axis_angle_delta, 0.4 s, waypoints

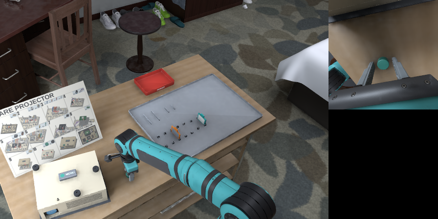R 487 -88 16, -1 0 -100, 85 -52 -1, 48. Camera -11 498 1216, 35 -60 -72, -83 -55 6

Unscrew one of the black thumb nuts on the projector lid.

position: 0.0 0.1 3.2
